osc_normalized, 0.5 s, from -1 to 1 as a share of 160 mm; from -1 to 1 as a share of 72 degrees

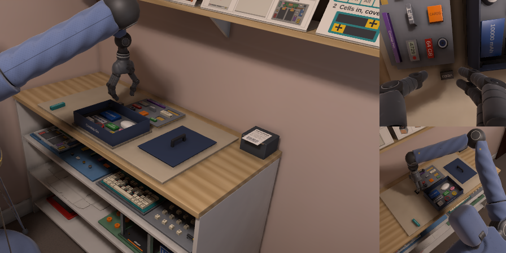R 761 37 84, 0 0 -100, -100 -3 0, 67, tips 0 -45 177, 15 44 178, -15 44 178. Base. Camera 12 -1432 782, 55 69 -47, 80 -59 7

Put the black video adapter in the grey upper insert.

[-0.076, 0.134, -0.137, -0.003, -0.004, -0.017, 0.11, 0.000, 0.000, 0.000, 0.000, 0.000, 0.000, 0.000, 0.000, 0.000, 0.000, 0.000, 0.000]
